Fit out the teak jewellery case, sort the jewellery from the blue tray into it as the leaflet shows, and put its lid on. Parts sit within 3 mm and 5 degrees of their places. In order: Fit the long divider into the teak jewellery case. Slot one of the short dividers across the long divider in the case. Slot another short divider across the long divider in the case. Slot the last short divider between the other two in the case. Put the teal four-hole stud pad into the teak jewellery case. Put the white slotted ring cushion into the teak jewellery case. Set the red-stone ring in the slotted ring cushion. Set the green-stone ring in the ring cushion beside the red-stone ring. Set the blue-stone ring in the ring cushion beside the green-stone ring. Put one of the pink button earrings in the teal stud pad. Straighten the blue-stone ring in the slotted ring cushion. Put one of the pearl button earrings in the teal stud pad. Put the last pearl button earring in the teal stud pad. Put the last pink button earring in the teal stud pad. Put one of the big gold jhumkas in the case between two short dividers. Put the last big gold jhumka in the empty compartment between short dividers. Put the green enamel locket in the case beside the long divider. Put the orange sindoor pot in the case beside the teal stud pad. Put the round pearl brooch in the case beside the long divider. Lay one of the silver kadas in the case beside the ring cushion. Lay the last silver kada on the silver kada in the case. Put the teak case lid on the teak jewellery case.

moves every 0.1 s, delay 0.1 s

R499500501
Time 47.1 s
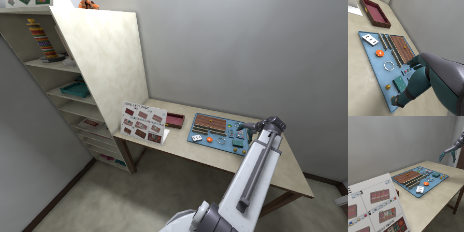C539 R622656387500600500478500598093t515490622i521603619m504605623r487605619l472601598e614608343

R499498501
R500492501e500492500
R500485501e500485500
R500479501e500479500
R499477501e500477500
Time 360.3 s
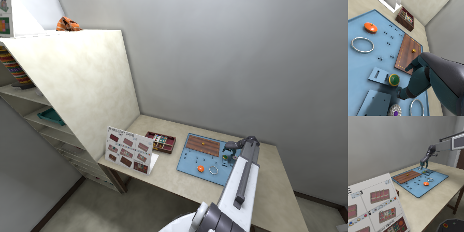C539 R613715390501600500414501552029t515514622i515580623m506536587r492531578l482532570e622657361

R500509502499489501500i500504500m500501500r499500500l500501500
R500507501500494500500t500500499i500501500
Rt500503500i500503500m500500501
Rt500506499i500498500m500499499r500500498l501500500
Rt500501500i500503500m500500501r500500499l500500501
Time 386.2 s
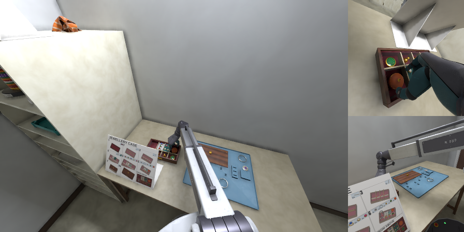C539 R501716407510599505411511456032t515513622i516582623m506537587r492531578l482532570e521657396

R500500501
hold
Rt500499500i499501500
R501500501t500495501i500507499
Rt500487501i500514498
Rt500481500i500518496
Rt500482499i500515496
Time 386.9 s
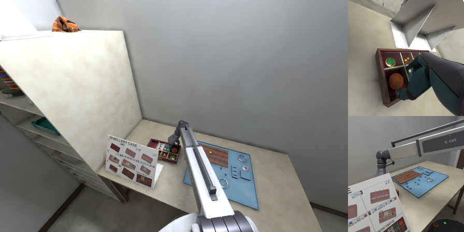C539 R501716407510599504411511456036t515510623i515586623m506537587r492531578l482532570e521656396

hold
hold
hold
hold
R508500498t500504500i500497501
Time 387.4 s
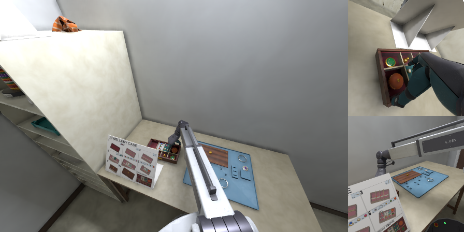C539 R501716407510599504411511456065t515490622i515603618m506537587r492531578l482532570e521656396

R518500496500501500500t500507500i500494502
R530500494500503501500t500510500i500491503
R539500492500503501500t500511500i500490503
R547500489499504501500t500510497i499490498
R551501488499504501500t500512489i500489491
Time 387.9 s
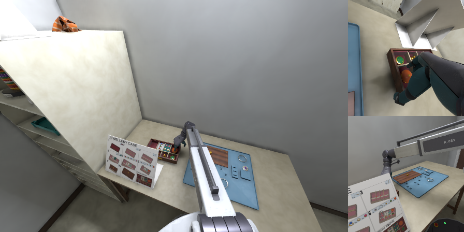C539 R512716404509600504409510459051t515500622i515595621m506537587r492531578l482532570e532656393

R553501488499504500500t500510487i500489486
R553501488499504500500t501509488i502490486
R552501488499504500500t501508492i501490491
R553500488499504500500t502509495i502490496
R553500488499504500500t501510497i501490499
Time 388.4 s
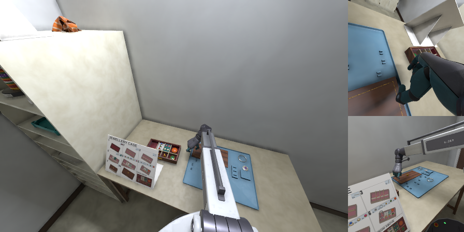C539 R543716396507600502406507467024t516517607i516576606m506537587r492531578l482532570e557657385

R553500488500504501500t501511498i501490499
R553501488500504500500t501510499i501495500
R553501488499504500500i501495499
R553500489499504500500t499497499i500498499m500500499r500500499
R553500489499505500500i500499500m501500500
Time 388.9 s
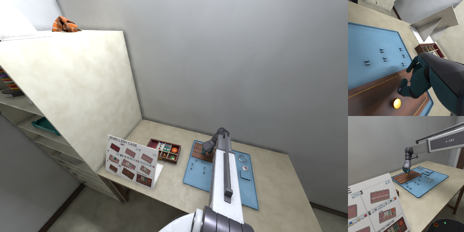C539 R571716389505600502403505474005t518531604i518566605m506536587r492531578l482532570e582658378

R552500488499505500500t500498500i500499500
R552501488499504500500t501503500
R553501488499504500500
R553500489499504500500t500501500i500498500
R552500489500504501500t500503499i500495498m500499498r500499498l501500499
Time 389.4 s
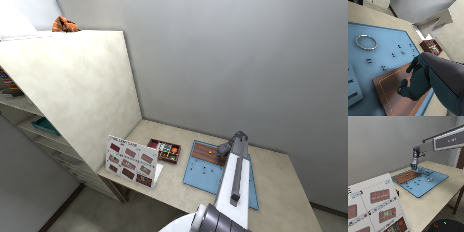C539 R599717382503600501402503483006t518530604i518564605m507536587r492531578l482532570e608658371

R552500489500504501500t500502500i499500500m499500500r499500500l500500501
R553500488499504500500i500501500
R552501488499504500500
R551502488499504500500
R550504489500504500500r501500499
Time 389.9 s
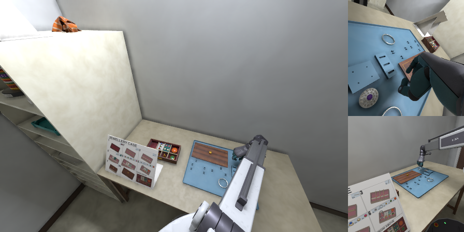C539 R627717375500600500400500491003t518532604i518563604m506536587r491531579l481532571e635659365

R540511492500503500500
R527518495499502500500
R515516497
R507509499500501499500
R502503500
